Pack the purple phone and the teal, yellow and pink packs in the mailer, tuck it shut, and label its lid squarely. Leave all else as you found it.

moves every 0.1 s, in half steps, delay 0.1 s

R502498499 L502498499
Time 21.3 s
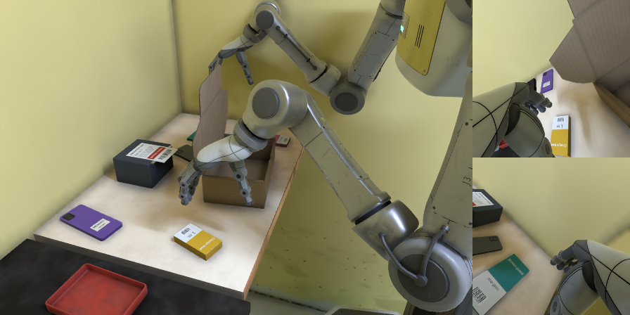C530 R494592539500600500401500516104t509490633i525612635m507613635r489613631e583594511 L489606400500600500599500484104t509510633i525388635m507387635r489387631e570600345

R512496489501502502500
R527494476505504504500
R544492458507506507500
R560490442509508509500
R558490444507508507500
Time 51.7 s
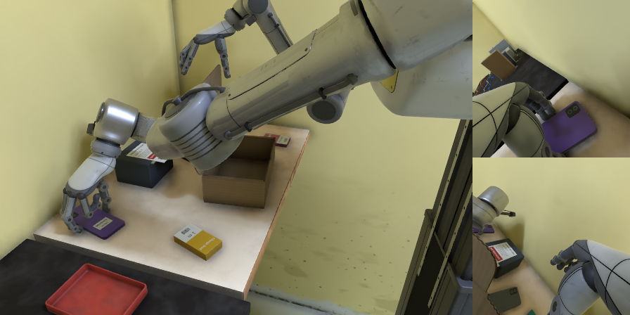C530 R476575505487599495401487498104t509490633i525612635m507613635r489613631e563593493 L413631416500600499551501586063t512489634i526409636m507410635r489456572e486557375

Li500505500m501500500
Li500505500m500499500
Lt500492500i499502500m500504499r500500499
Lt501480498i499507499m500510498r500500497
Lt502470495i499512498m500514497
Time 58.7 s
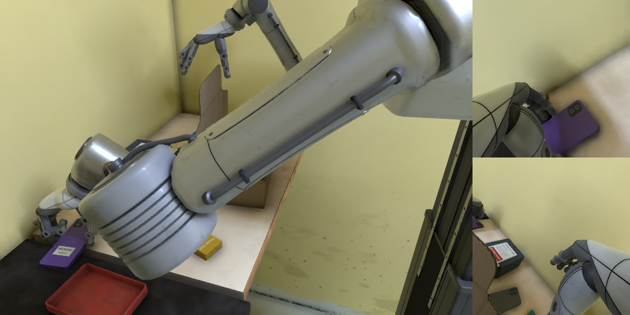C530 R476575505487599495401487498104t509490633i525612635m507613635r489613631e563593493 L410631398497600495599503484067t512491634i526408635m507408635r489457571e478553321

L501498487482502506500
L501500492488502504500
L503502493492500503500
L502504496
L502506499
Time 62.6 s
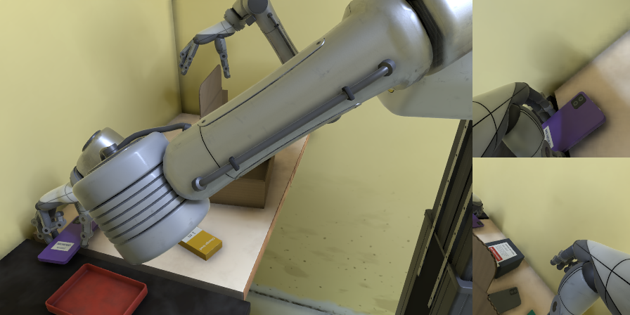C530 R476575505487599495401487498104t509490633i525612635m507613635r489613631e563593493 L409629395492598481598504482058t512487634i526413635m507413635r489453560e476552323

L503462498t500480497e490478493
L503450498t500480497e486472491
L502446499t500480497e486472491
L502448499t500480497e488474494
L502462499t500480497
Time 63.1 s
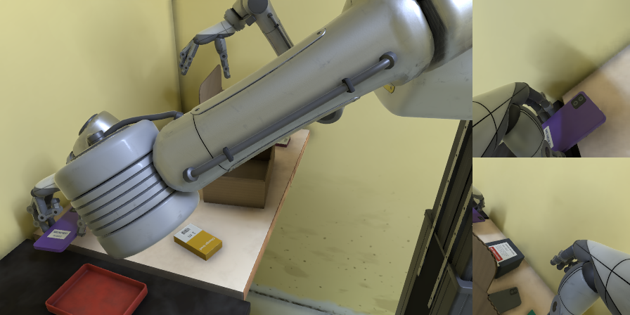C530 R476575505487599495401487498104t509490633i525612635m507613635r489613631e563593493 L409619394492598481598505482058t512487634i526413635m507413635r489453560e474546320

Lt500480497
L502494499t501480498
Lt501480498
Lt501480497
Lt501480497
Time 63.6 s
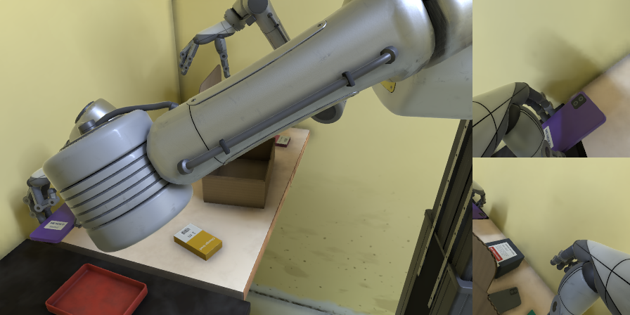C530 R476575505487599495401487498104t509490633i525612635m507613635r489613631e563593493 L409615395492598481598504482058t512487634i526413635m507413635r489453560e473544320

L506494498t501480497
L513488498506500501500t501480497
L520482498508500501500t501480497
L525480497510500503500t501480497
L523482498508500501500t501480497
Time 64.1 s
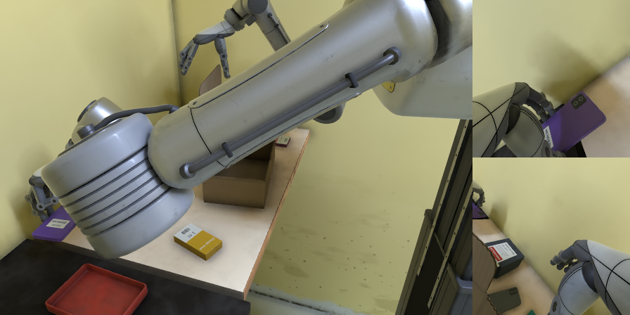C530 R476575505487599495401487498104t509490633i525612635m507613635r489613631e563593493 L412613395491598485598506482058t512487634i526413635m507413635r489453560e474544316

L513488498506500501500t501480497i498510499
Lt501480497
Lt501480498
Lt501480498i499510499
Lt501480497
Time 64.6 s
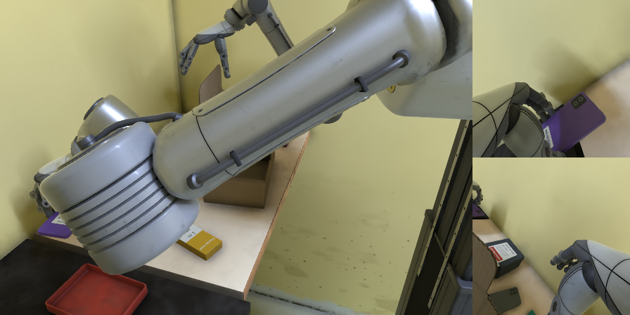C530 R476575505487599495401487498104t509490633i525612635m507613635r489613631e563593493 L414612395490599488598507483058t512487634i526413635m507413635r489453560e475545314

Lt501480497
Lt501480497 B496501498
Lt501480497 B486503494
Lt501480497 B473506489
Lt501480497 B461509484
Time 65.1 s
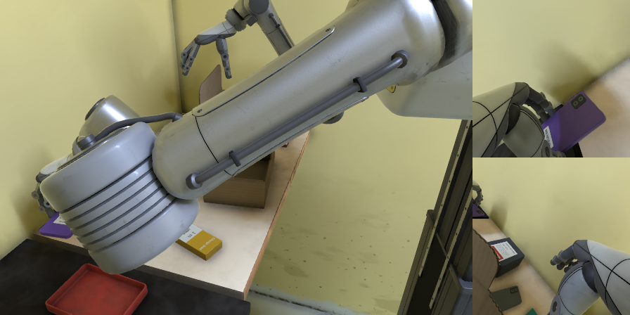C530 R480576505487599495401487499104t509490633i525612635m507613635r489613631e570593491 L416613396491599488598507482058t512487634i526413636m507413635r489453560e479545313

Lt501480497 B450512480
Lt501480497 B443514477
Lt501480497 B440515475
Lt501480497 B439516474
Lt501480497 B442515476
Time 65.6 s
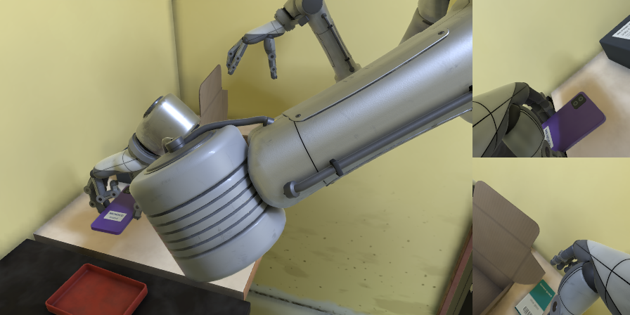C530 R514574502486599496401486507104t509490633i525612635m507613635r489613631e599593483 L442611397489599489596508475058t512487634i526413636m507413635r489453560e496545311

Lt501480497 B449513479
Lt501480497 B458510482
Lt501480497 B469507487
Lt501480497 B483504493
Lt501480497
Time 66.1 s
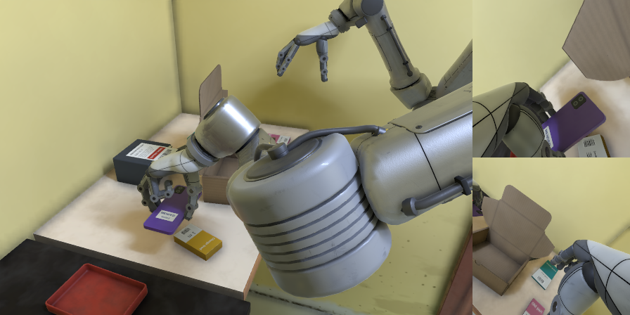C530 R546574495486599497402486514104t509490633i525612635m507613635r489613631e629592470 L467611396488599490594508467058t512487634i526413636m507413635r489453560e514545308

Lt501480498
Lt500480498
Lt500480497
Lt500480497
Lt500480497
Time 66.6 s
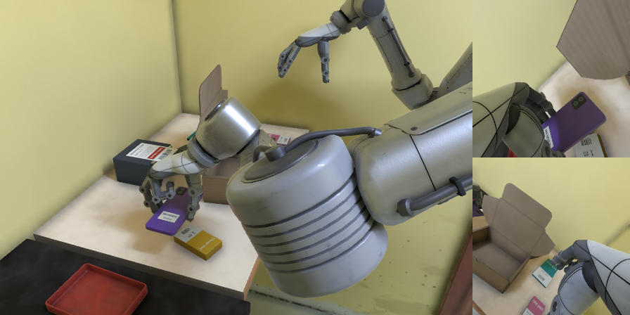C530 R545575496486599497402487514104t509490633i525612635m507613635r489613631e629593470 L466612397489599489594507467058t512487634i526413636m507413635r489453560e514545307

Lt500480497
Lt500480497
Lt500480497
Lt500480497
L513492501t500480497
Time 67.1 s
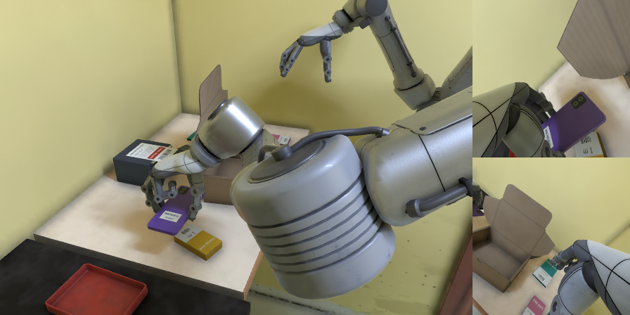C530 R546575496486599497402487514104t509490633i525612635m507613635r489613631e630592470 L466612397489599489594507467058t512487634i526413636m507413635r489453560e514545307

L532490504501498504500t500480497
L557486514500496507500t500480497
L580482526500496510500t500480497
L594478541499494508500t500480497e508524546
L598472558497494507500t500480497e506520570
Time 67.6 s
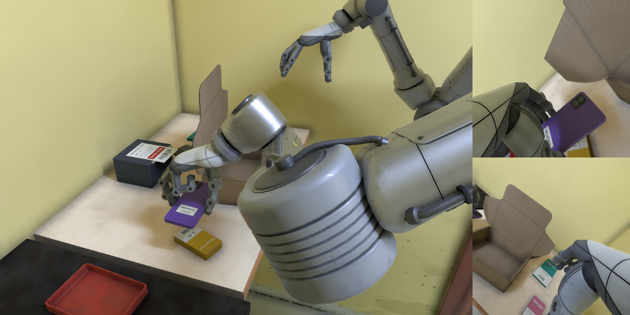C530 R546575496486599497402487514104t509490633i525612635m507613635r489613631e630593470 L477610400484598489594512469058t512487634i526413636m507413635r489453560e516548309

L588464575497494502500t500480497e507514589
L571464589496496495500t500480497e510508603
L555466601497496492500t500480497e511498615
L539472610497496492500t500480497e516490622
L526478615497496492500t500480497e524486626
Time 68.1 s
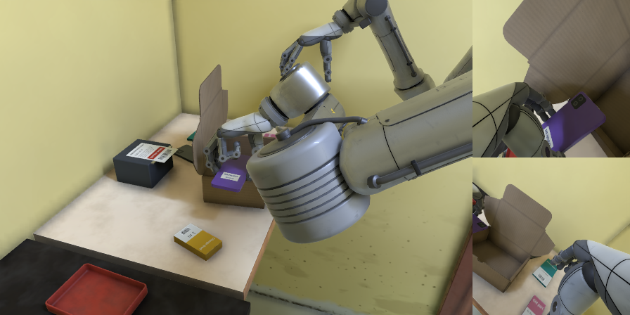C530 R546575496486599497402487514104t509490633i525612635m507613635r489613631e630592470 L497602421485598486596511474058t512487634i526413636m507413635r489453560e518551333

L517488616495496494500t500480497e534482626
L510502606496496495500t500480497e541482616
L504516588499496498500t500480497e545486596
L500526562502498499500t500480497e539496568
L499534530502498499500t500480497i500510499e529504541
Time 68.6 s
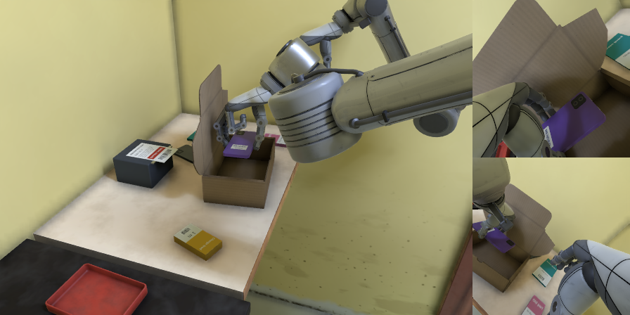C530 R546575496486599497402487514104t509490633i525612635m507613635r489613631e630592470 L501603452492598481597504478058t512487634i526413636m507413635r489453560e528547367

L499530508t500480497
L499514498t500480497
Lt500480497m499510498
Lt500480497
Lt500480497
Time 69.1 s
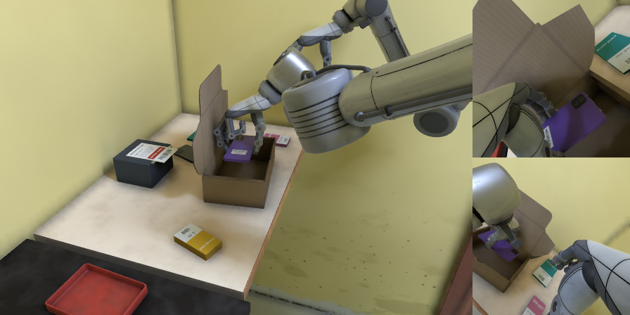C530 R546575496486599497402487514104t509490633i525612635m507613635r489613631e630592470 L500608455492598481598504479058t512487634i527413636m507413635r489453560e531549369

L504504495t500480497
L509524489501498502500t500480497
L509544486t500480497
L507560490t500480497e519522506
L504564495t500480497e517508513
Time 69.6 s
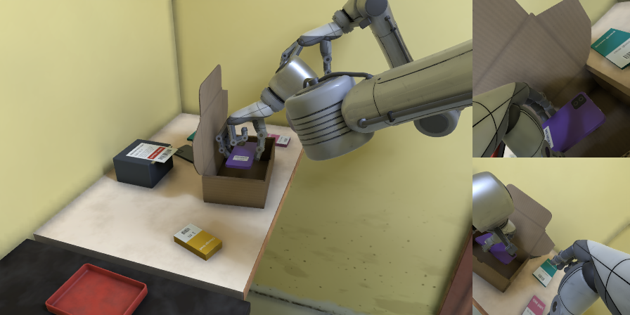C530 R546575496486599497402487514104t509490633i525612635m507613635r489613631e630592470 L501614454492598482598504479058t512487634i527413636m507413635r489453560e532552369

L502558496t500480497e510498517
L502548496t500480497e508494519
L500534497t500480497i498510499e506492518
L500520497t500480497e503490515
Lt500480497
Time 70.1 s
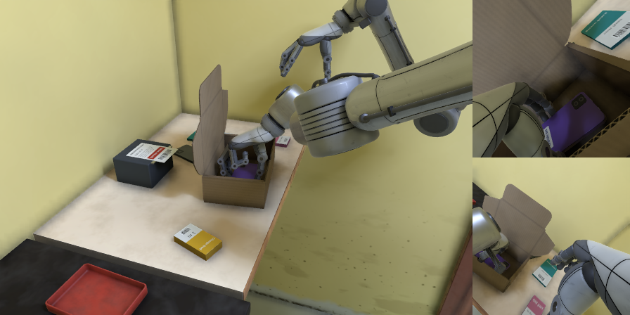C530 R546575496486599497402487514104t509490633i525612635m507613635r489613631e630593470 L501630454491598481598505479058t512487634i526413636m506413635r489453560e535551372

L502502496t500489499i500505499m500505499
Lt500499500i500501500m500501500e500494507
L502500496500500500500t500501500i500499500m500499500
Li500499500
Lt500501500m500499500
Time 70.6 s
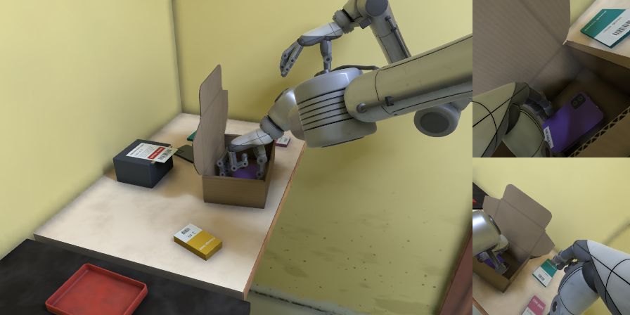C530 R546575496486599497402487514104t509490633i525612635m507613635r489613631e630592470 L501630453492598482598504479060t512488634i526412635m506412635r489453560e534550373

Lt500501500i500499500
Lt499505500i500495500m500495500
Li500494500m500496500r500502505
Li500496500
Li500499500r500501506
Li500501500r500501506
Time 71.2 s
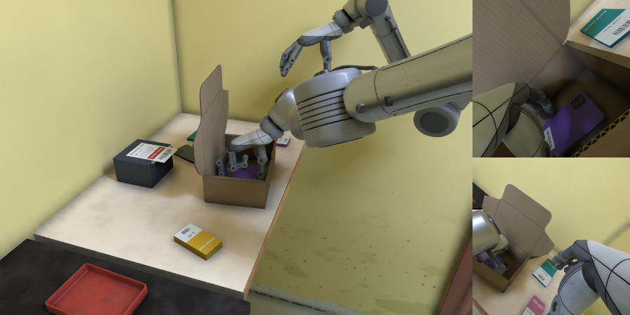C530 R546575496486599497402487514104t509490633i525612635m507613635r489613631e630592470 L501630453492598481598504479068t512491634i526406635m506407635r489455564e534550373

hold
Lr500501503
hold
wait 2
Rr500493501
Rr499465497 Lt500501501
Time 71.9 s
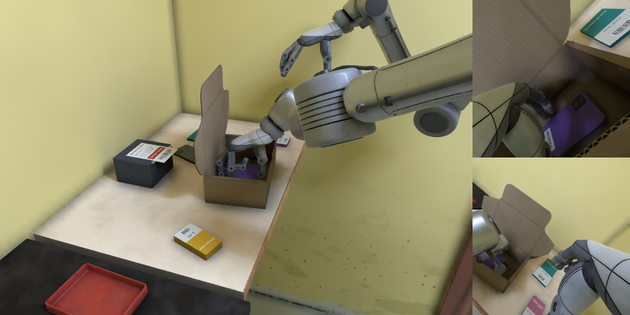C530 R546575496486599497402487514104t509490633i525612635m507613635r489613631e630592470 L501630453492598481598504479069t512492634i526406635m506407635r489456571e534550373

Ri501500500r499436470
Rr500443450
Rr500472448 Lt500501500
Rr501495471
hold
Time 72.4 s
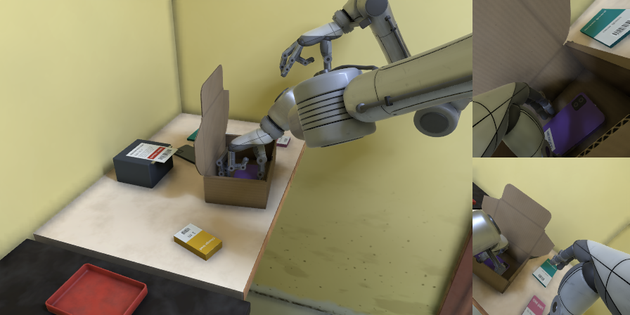C530 R546575496486599497402487514104t509490633i526612635m507613635r488543583e630592470 L501630453492598481598504479069t512492635i526406635m506407635r489457571e534550373

Rr501501497
R498506501502502499500t501505501i500496501m500497500 L502490496
R489522508500506497500i500495501m500495500r500500499 L502466496t500500499
R477544519501512494500i500496500m500495500 L500438497
R465570533501516492500t500507501i500498500r500500499 L500414497t500499500e465456493
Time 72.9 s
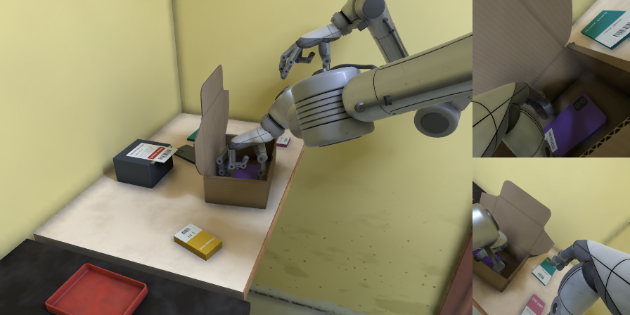C530 R545577497487599497402488516099t509494634i526608636m506610635r489544572e630593469 L502627453492598481598504479069t511493634i526407635m506407635r489456571e533549372

R456588542503516490500t500499500i500501500r501500500 L502408496e465452493
R451598545503516490500t500503500i500498500m500497500r500500499 L504424492500500500500e473462493
R454602543503514490500t500498499i500500499m501500500r500500501 L516448478503502500500
R460604536504510492500 L539468455510504500500
R471592525504508495500i500501500m500501500 L559482428517506503500
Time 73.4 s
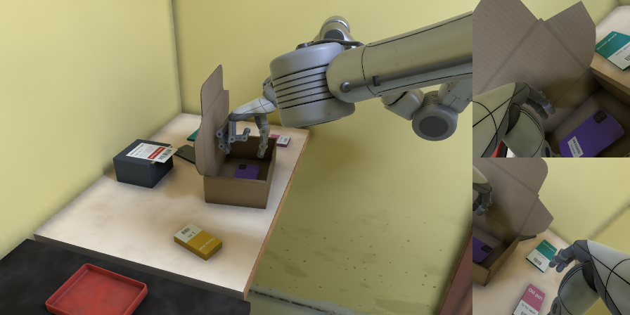C530 R533601508496600499404497529092t510498634i526605636m507606635r489544571e626593467 L503608452491598483598505479068t512492634i526407635m506407635r489456571e524540367

R485570511 L574494407522506504500e468528405
R496544501 L583502396524508502500e475532397
R500520497r500500499 L585510392524508502500e487542393
L583516389526508501500e498546391
L579522387527510503500e504542386
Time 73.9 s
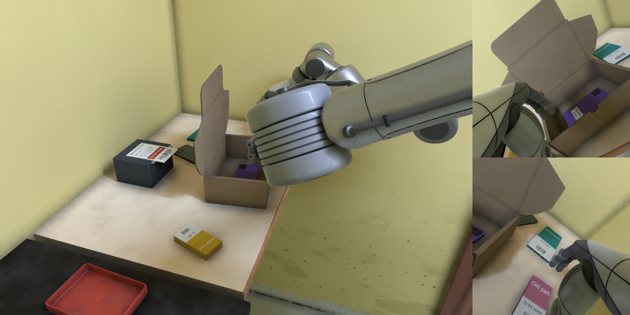C530 R529617512499600500405499533095t510496634i526606636m507607635r489544571e626594464 L524607427486599507595515474068t512492634i526407635m506407635r489456571e517550335

L568526389530510503500e511538381
L556532393531508502500e516532378
L545532406529508499500e520524387
L536524430523506498500e519516413
L526516457513504498500e513508446
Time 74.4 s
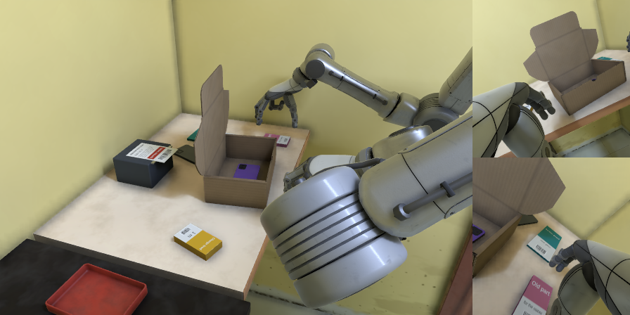C530 R529617512498600501405498533095t510496634i526606636m507607635r489544571e626594464 L539613404485594532593525472068t512492634i526407635m506407635r489456571e521557310

L513508481506502498500
hold
hold
L502500499
hold
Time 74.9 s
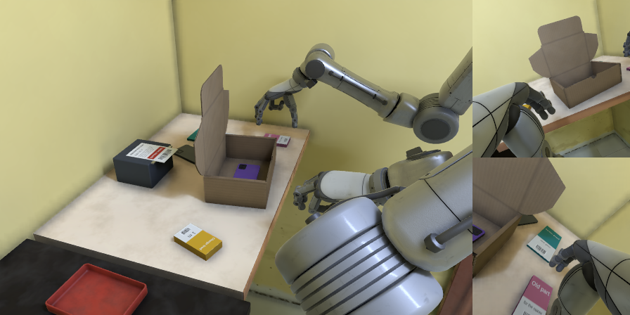C530 R529617512498600501405498533095t510496634i526606636m507607635r489544571e626594464 L542615399486591538592526472068t512492634i526407635m506407635r489456571e523558303

hold
R504496499
hold
hold
hold
R499518498
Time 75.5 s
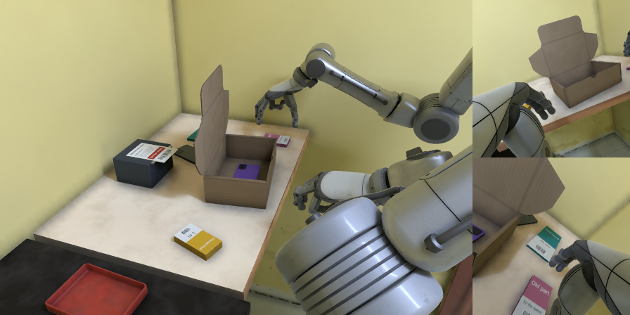C530 R529617512498600501405498533095t510496634i526606636m507607635r489544571e626594464 L542615399486591538592526472068t512492634i526407635m506407635r489456571e523558303

R499536498
R500548500
R502550499t500502500i500499500m500498500
R500542497t501505500i500496500m500495500
R500528497t501505500i500496500m500495500
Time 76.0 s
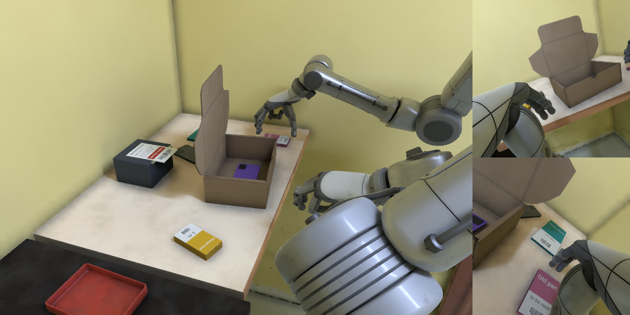C530 R529627512499600501405499533094t510496634i526606636m507606635r489544571e627595462 L542615399486591538592526472068t512492634i526407635m506407635r489456571e523558303

R503512498t501505500i500496500m500495500
R503504498t501506500i500496500m500495500
Rt501506500i500496500m500495500
Rt500501500i500501500m500499500
Rt500506501i500499500m500498500
Rt500509501i500497500m500497500r500500497
Rt500509501m500496500
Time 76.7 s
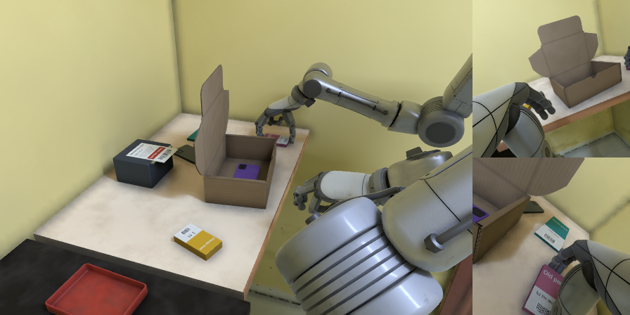C530 R529631512498600501405498533081t511503634i526600635m507600635r489544571e628595461 L542615399486591538592526472068t512492634i526407635m506407635r489456571e523558303

Rt500508500r500500497
Rt500508500r500500497
Rt500508500r500500497
R500498500t500507500r500500497
Rt500507501r500501497
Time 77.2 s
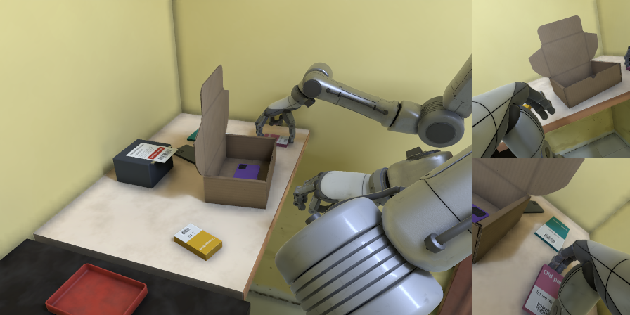C530 R529631512499600501405498533080t511504634i526600635m507600635r489544565e628595462 L542615399486591538592526472068t512492634i526407635m506407635r489456571e523558303

Rt500508501
Rt500508501r500501498
Rt500508500r500501499
Rt500508500
R502492499t500507500
R500478497t500507500
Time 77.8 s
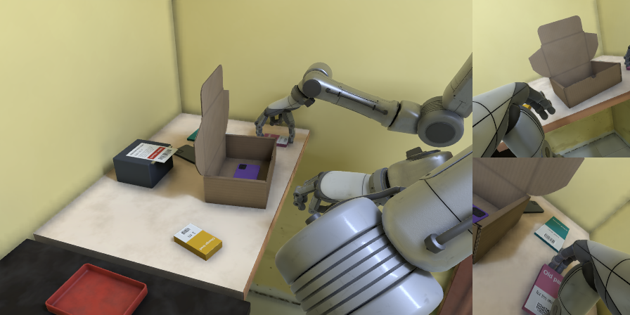C530 R529631512499600501406499533080t511504634i526600635m507600635r489546562e628595462 L542615399486591538592526472068t512492634i526407635m506407635r489456571e523558303

R499462496t500507500
R499448491t500507500
R490436473502500499500t500507500
R479426444503500498500t500507500e466500483
R470424418503500498500t500507501e467498489
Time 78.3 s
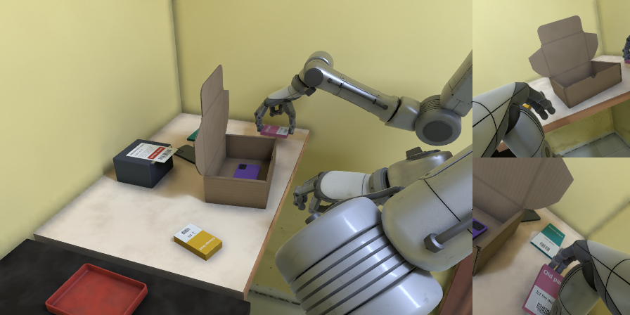C530 R528621510499600501406498533080t511504634i526600635m507600635r489546562e626595462 L542615399486591538592526472068t512492634i526407635m506407635r489456571e523558303

R466430401503500498500t500507501e470496492
R460440393t500508500e470494497
R454456388501500502500t500508500e465494493
R449470384498500501500t500507500e463490500
R441482384496500501500t500507500e455484510
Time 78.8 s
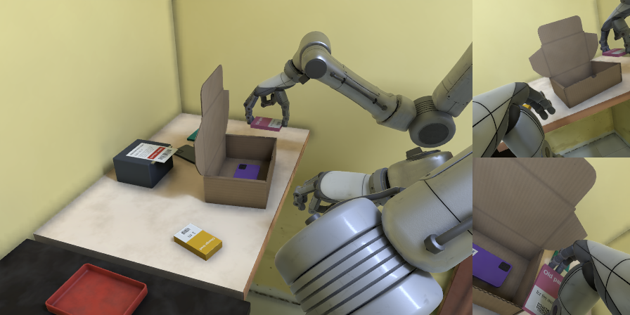C530 R517604481499600504406498533080t511504634i526600635m507600635r489546562e616594459 L542615399486591538592526472068t512492634i526407635m506407635r489456571e523558303

R441494394496500501500t500507500e454486504
R447508405496500501500t500507500e457486502
R461520429t499507500e472492495
R478532459497498502500t499507501e490498490
R493528483t499507501
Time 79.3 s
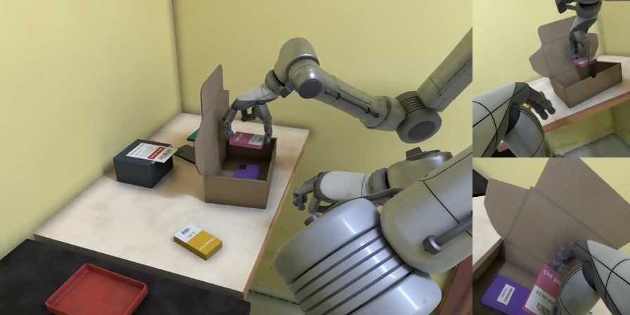C530 R504604458499600502406498534080t511504634i526600635m507600635r489546562e608591459 L542615399486591538592526472068t512492634i526407635m506407635r489456571e523558303

R499512496t499507500
R503502500t499507500
R503500500t499507500
Rt499507500
Rt499507500
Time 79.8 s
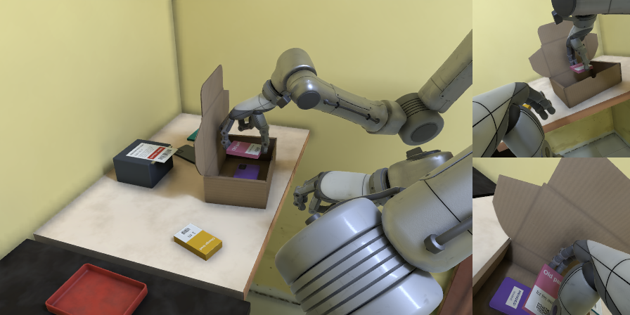C530 R503609455498600501406498533080t511504634i526600635m507600635r489546562e609592457 L542615399486591538592526472068t512492634i526407635m506407635r489456571e523558303

Rt499507500
R504498502t499507500
Rt499507500
Rt499507500
Rt499507500
Rt499507500
R502500499t499507500
R503514500t499507500
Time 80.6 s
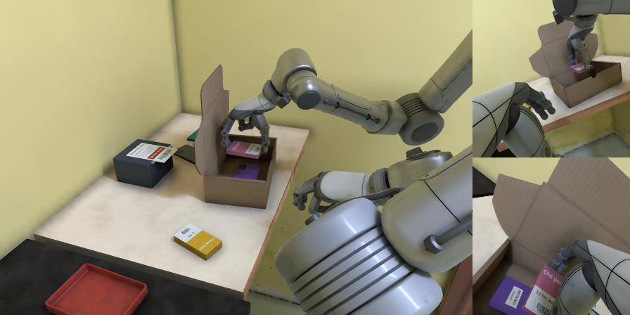C530 R503609456498600501406498533080t511504634i526600635m507600635r489546562e609592458 L542615399486591538592526472068t512492634i526407635m506407635r489456571e523558303

R503534500t499507500
R501550502t499507501
R500558500t499507501e513502508
R502556499500500500500t499507500e511500512
R503548500t499507500i500497501e510502503
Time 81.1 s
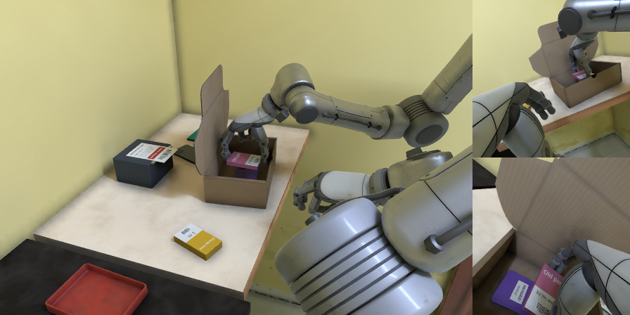C530 R503619456498600501406498533080t511504634i526600635m507600635r489546562e612593458 L542615399486591538592526472068t512492634i526407635m506407635r489456571e523558303

R503536498t499507500e506504495
R503524498t499505500m500497500
R503512500t500502500i500499500m500499500
Rt500499500i500500499m500501500
Ri500501499
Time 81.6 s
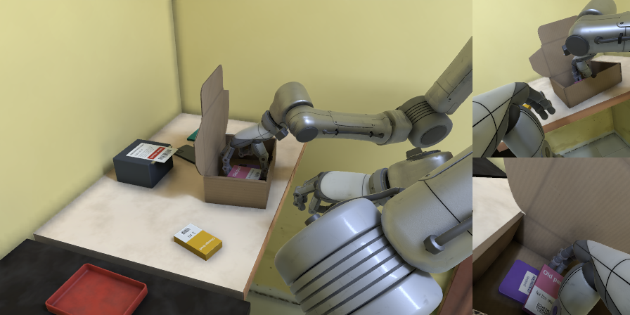C530 R503628456499600501406498533081t511503634i526600636m507600635r489546562e614594458 L542615399486591538592526472068t512492634i526407635m506407635r489456571e523558303

Ri500502500m500501500
Rt500499500m500501500
Rt500498500i500502500m500502500
Rm500502500
R502498499t500498500m500501500r500499503
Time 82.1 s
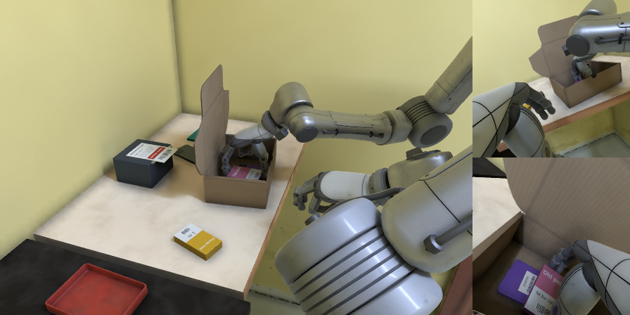C530 R503628456498600501406498533086t510501634i526603635m507603635r489546562e614594458 L542615399486591538592526472068t512492634i526407635m506407635r489456571e523558303

Rr500499505
Rr500499506
Ri500499500r500499505
Rr500499504
R502494499
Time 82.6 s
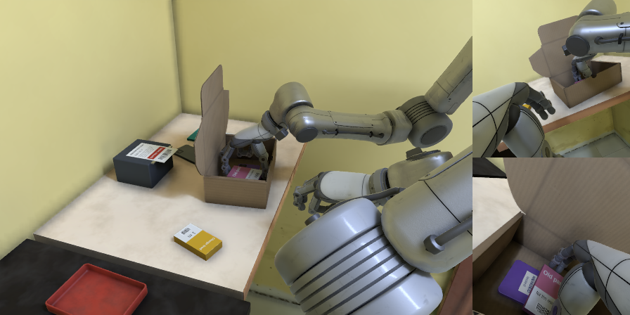C530 R503628456498600501406498533088t510499634i526603635m507603635r490544569e614594457 L542615399486591538592526472068t512492634i526407635m506407635r489456571e523558303

R502476499
R502454499
R503430500
R502418499
R504430495500498500500
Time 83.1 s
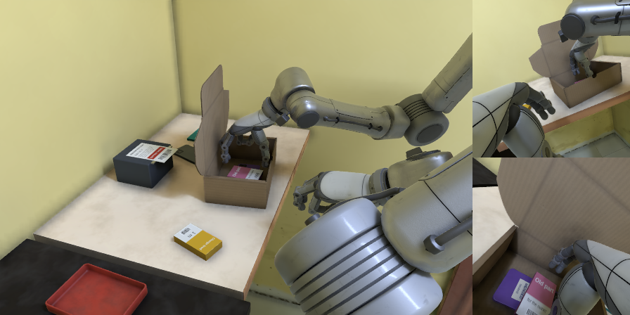C530 R503617456498600501406498533087t510499634i526603635m507603635r490543571e612593458 L542615399486591538592526472068t512492634i526407635m506407635r489456571e523558303

R509448489501496502500t500502500i500497500m500498500
R521462470506488505500t501506500i500493500m500495500
R531472448509478509500t501509500m500492500
R536476423509466513500t501505500i500493500m500495500e536510506
R533478405509458516500t501505500i500495500m500495500e533508508
